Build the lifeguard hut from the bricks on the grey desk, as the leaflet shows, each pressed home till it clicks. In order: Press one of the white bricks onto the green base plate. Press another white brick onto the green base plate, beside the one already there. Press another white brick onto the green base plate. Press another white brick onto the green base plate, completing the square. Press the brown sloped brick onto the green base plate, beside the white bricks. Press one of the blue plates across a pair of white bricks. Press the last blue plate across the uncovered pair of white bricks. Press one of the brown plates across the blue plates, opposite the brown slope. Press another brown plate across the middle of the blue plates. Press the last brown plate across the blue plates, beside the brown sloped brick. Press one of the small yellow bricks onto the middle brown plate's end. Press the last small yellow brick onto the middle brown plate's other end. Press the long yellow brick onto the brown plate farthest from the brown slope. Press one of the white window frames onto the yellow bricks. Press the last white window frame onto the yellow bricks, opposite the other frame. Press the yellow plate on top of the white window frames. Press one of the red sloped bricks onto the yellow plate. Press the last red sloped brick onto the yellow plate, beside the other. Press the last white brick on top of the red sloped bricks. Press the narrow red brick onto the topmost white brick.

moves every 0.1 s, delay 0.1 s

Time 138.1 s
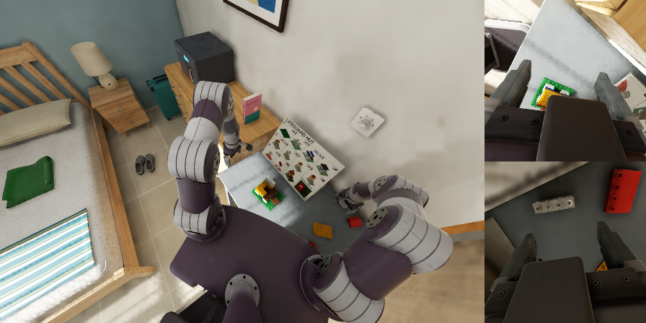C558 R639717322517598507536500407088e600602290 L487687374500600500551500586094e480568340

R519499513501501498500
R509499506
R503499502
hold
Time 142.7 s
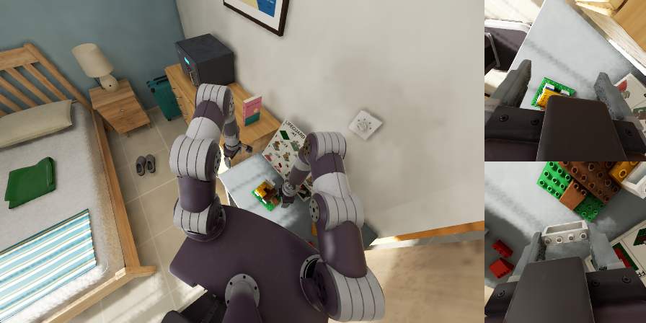C558 R555716326501600498502502600063e555590319 L487691373500600500551500586094e481572342

R488497502499490503500e495500495 Le499503495
R486495502499488504500
R477496508498480506500
R465496516498471509500
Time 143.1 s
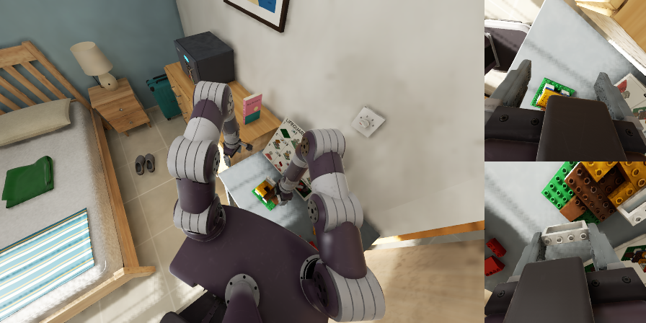C558 R550711328498600496486504599063e552585318 L487687374500600500551500586094e481568340

R458495520498469510500
R458496521498471510500
R464498519499477509500
R472500517499483507500
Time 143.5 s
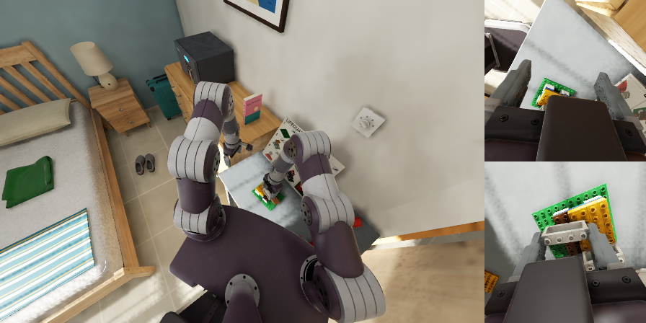C558 R533710336489599490446503584063e544588317 L487687373500600500551500586094e481568340

R483503512500489504500
R491506506500494502500
hold
hold
